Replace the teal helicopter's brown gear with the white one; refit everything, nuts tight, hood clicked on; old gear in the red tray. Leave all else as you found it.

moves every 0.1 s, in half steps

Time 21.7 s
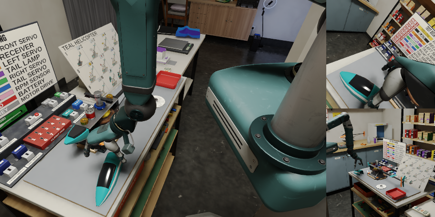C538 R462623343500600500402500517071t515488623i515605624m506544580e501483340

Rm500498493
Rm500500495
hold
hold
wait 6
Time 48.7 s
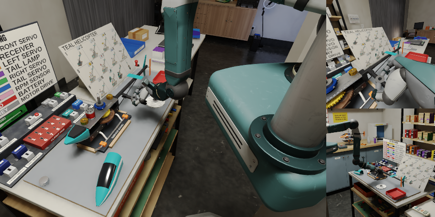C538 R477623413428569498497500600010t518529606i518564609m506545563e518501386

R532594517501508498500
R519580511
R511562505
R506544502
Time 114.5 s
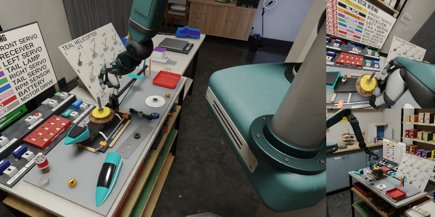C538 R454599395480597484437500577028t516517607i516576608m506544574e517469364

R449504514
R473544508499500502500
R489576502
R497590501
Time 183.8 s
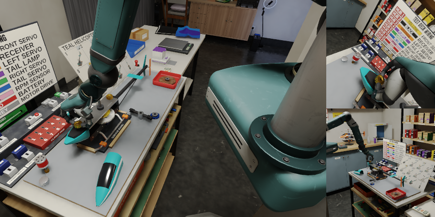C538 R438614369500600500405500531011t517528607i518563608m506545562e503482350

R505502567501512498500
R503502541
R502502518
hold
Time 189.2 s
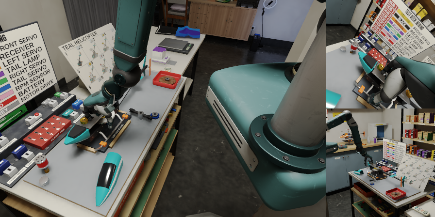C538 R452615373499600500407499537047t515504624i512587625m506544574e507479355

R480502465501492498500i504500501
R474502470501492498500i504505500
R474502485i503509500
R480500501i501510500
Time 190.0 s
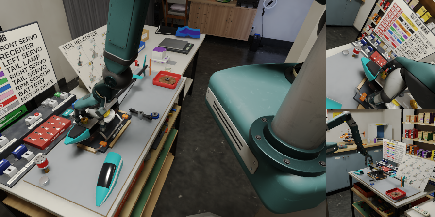C538 R446615370500600501406500533050t515504624i520594626m506544574e505481353

hold
Ri496496500
Ri497493501
Ri497491501
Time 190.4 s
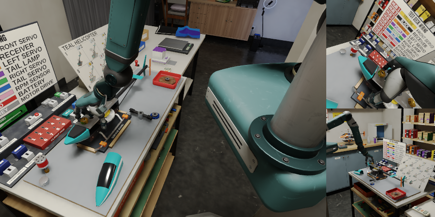C538 R446615372500600501406500534052t515504624i516598624m506544574e505481354

Ri498490501
R510500510500504500500i498489501
R518500517500506500500i499488502
R523500516i500487502
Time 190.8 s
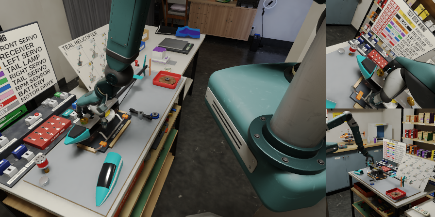C538 R447615374500600501407499536051t515504624i513595624m506544574e506481355

R524500507500504500500i501488501
R522502496i502490501
R516500487500498500500
R507500478i502498500
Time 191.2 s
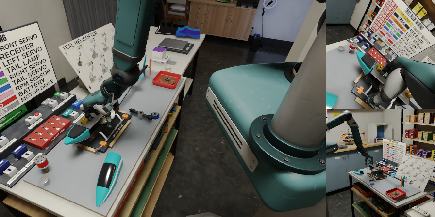C538 R451615374500600500407499537045t515504624i513583626m506544574e507480356

R498500474500494500500i502501500
R490500472500494500500i503504500
R481500470500492500500i503507500
R477500477i502510500
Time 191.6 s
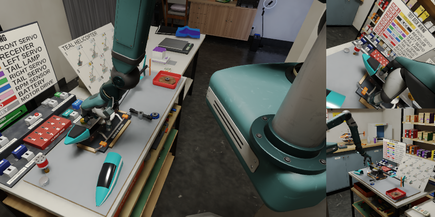C538 R451615369499600500406499534043t515504624i516580626m506544574e506479353

R476500489500496500500i501511500
R482500502i500510499
R488500514500502500500i500508499
R496500524500504500500i499507499
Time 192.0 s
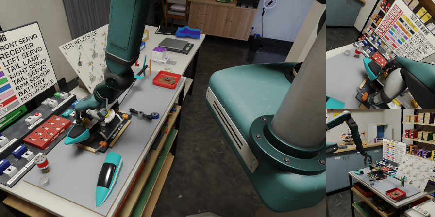C538 R447615368500600500405499533048t515504624i518590625m506544574e505480352

R500500532500506500500
R511500534500506500500
R519500530498506499500i498498500
R523500520498506499500i497494501
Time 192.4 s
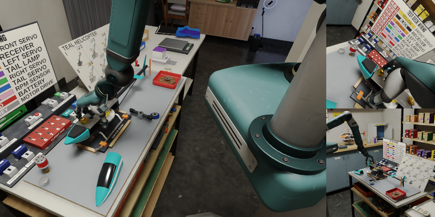C538 R447615374500600501407499536053t515504624i517599624m506544574e506480355

R525502510i497491501
R521502497i498491501
R515500488500498500500i500492501
R507500478500496500500i501493501
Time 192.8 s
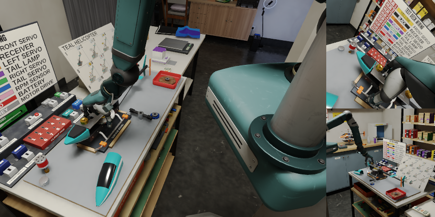C538 R451615374500600500407500537049t515504624i513591625m506544574e507480356

R501500474500494500500
R491500470500492500500i503497501
R480500465500492500500i503501501
R474502470500492500500i503505500
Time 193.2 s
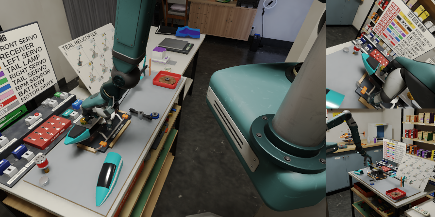C538 R451615369500600500406499534044t515504624i514581626m506544574e506479353

R474502485i503509500
R480500501i502510499
R487498513500502500500i501508499
R494498523500504500500i500508499
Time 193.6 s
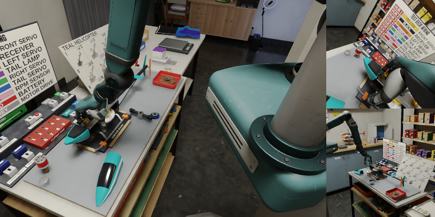C538 R447615368500600501405500532046t515504624i518586626m506544574e505480352

R499500530500506500500i499509499
R508500534500508500500i496507499
R518500534500508500500i495502499
R525500524500506500500i495496500
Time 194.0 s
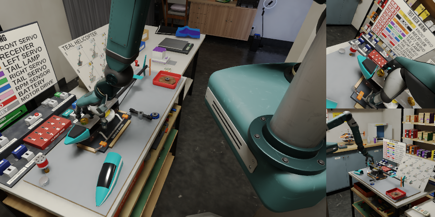C538 R447615374500600500407500536053t515504624i517600624m506544574e506481355

R525500510500504500500i497493501
R518500498i498492501
R512500489500498500500i500493501
R506500480500496500500i501494501
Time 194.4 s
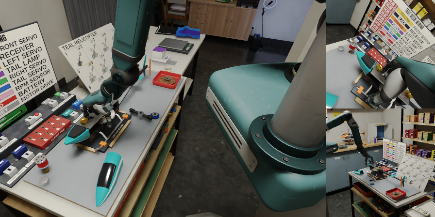C538 R451615374500600500407500537050t515504624i512593625m506544574e507480356

R501500474500494500500i502495501
R493500468500494500500i503495501
R480500465500492500500i504498501
R473502469501492498500i504503500
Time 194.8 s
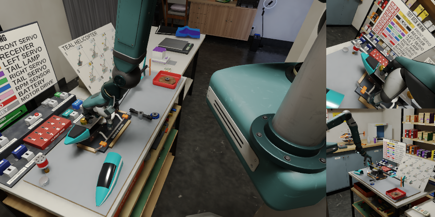C538 R451615370499600500406499535044t515504624i513582626m506544574e506479353

R472500481501494498500i503508500
R477500499i502510499
R485500512500500500500i501509499
R494500523500504500500i500508499
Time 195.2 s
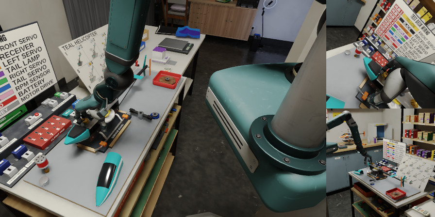C538 R447615368500600501405500532046t515504624i518586626m506544574e505480352

R499500530500506500500i499508499
R502500526i498506499
R505500518i496502500
Ri496497501
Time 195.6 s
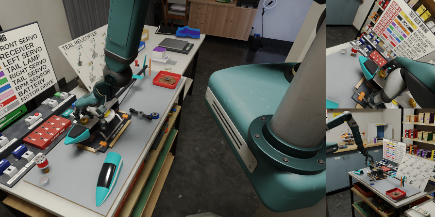C538 R446615372500600501406500534052t515504624i519598624m506544574e505481354

Ri496494501
Ri496492501
Ri496490501
R508500506500502500500i497489501
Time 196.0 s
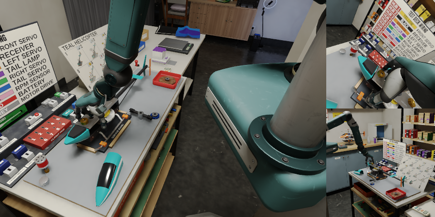C538 R446615372500600501406500534052t515504624i515598625m506544574e505481354

R510500510i498488501
R512500511500504500500i499487501
R513500509i500487501
R514500507500504500500i502488501
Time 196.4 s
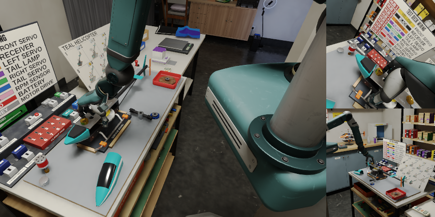C538 R448615374500600501407500536049t515504624i512592625m506544574e506481355

R515500503i503490501
R514500500
R514500497i503495501
R511500495i502498500
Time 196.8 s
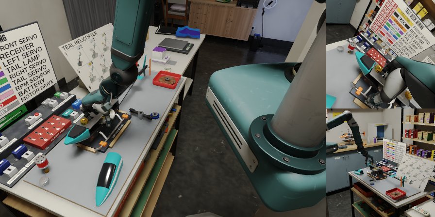C538 R450615375500600501407500537045t515504624i514583626m506544574e507480356

R508500491i502501500
R505500489500498500500i501503500
R503500488i501505500
R500500486500498500500i502505500
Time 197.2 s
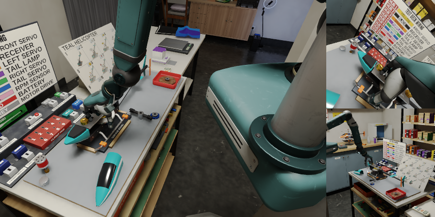C538 R452615373500600500407500537046t515504624i515585626m506544574e507479355

R497500483500496500500i502505500
R494500484i502506500
R491500484500496500500i503507500
R488500482500496500500i503508500
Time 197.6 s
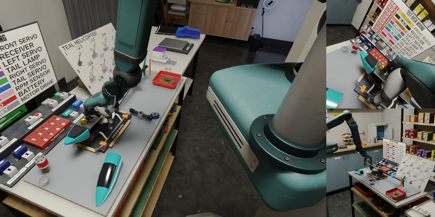C538 R452615372500600500407500536046t515504624i514585626m506544574e506479355

R486500481500494500500i504509500
R484500482i504510499
R482500483500494500500i504512499
R481500485i504514499
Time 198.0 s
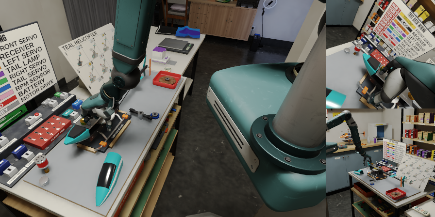C538 R451615369500600500406500534045t515504624i516584626m506544574e506479353

R482500488500496500500i502514498
R482500495i501514498
R486500500500498500500i499509498
R489500502i500503499
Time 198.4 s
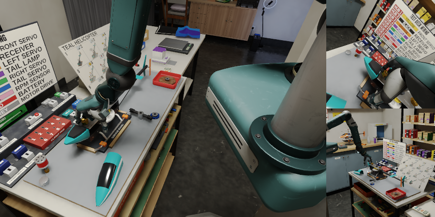C538 R448615368500600500405499532052t515504624i518598624m506544574e505480352

R491500503i500500499
R493500507i499497500
R495500511500502500500i499496501
R498500513i497494501
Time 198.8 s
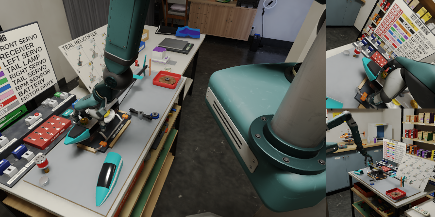C538 R446615369500600501405500533051t515504624i518596624m506544574e505481352

R501500513500502500500i498494501
R505500513500502500500i497494501
R507500514500504500500i497493501
R509500518i496492501
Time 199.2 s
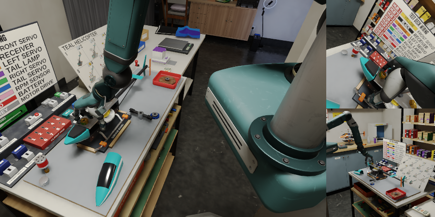C538 R446615370500600501406499533051t515504624i517595625m506544574e505481353

R511500520498504499500i496491501
R515500520498506499500i496490501
R516502518i497488501
R518502512500504500500i498486501
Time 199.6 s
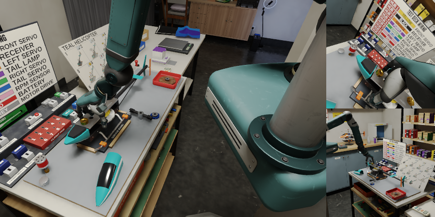C538 R447615374500600500407500536051t515504624i513595625m506544574e506481355

R516500508i501487501
R515500503500502500500
R514500500i502493500
R513500499i502497500
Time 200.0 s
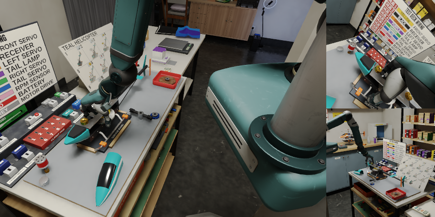C538 R450615375500600500407500537045t515504624i513584626m506544574e506480356

R511500495i502500500
R508500491i501505500
R505500489500498500500i501507500
R503500488i501506500
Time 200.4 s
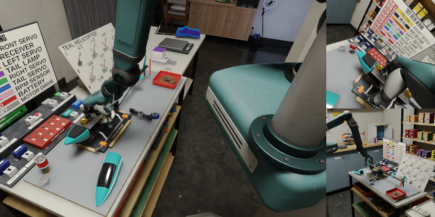C538 R452615374500600500407500537047t515504624i514587625m506544574e507480356

R500500486500498500500i502505500
R497500483500496500500i503504500
R495498482
R492498480i505502500
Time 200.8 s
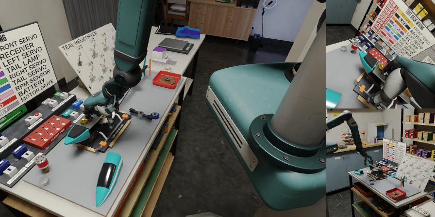C538 R452615373500600500407500537049t515504624i512591625m506544574e507479355

R489498478500494500500i506502500
R498500499500500500500
Ri507504501
Ri505504500
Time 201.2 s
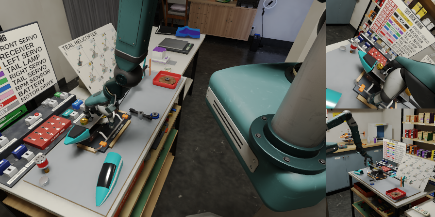C538 R453615373499600500408500538048t515504624i516589625m506544574e507479355

hold
R495502494
hold
R501500496t501503496i500496492
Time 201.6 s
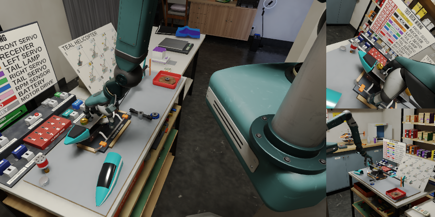C538 R453615373499600500407499538048t515504624i516589625m506544574e507479355

R512498501500500500500t500505492i499496492
R510488500i499496492
R496470492500498500500t499504492i499496492
R464470475500492500500t500504495i500498499
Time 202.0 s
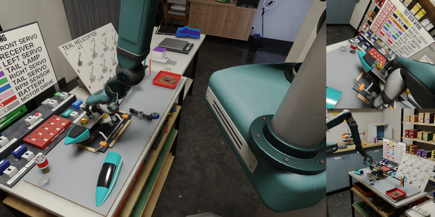C538 R454612373499600500407499538039t515510616i515583615m506544574e508477355

R427484455500486500500t500505498i500496500m500500499
R400504437499480497500t500502497i500500499m500500501
R385516427500480500500t500502500i500497498m500499500
R382526425500480500500t500504500i500495498m500500497
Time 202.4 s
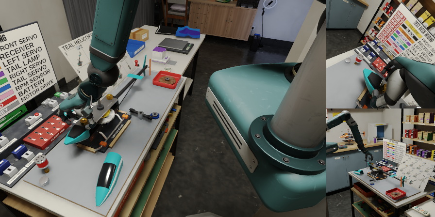C538 R435612362500600500404500526033t515514612i515580613m506544574e503481347

R384536426500482500500t500499497i500500497m499500500
R395546431499484502500t500499499i500501500m500500501
R411556439501488503500t500502499i500498500m500500499
R439558458501492503500t500499499i500501499m500500501
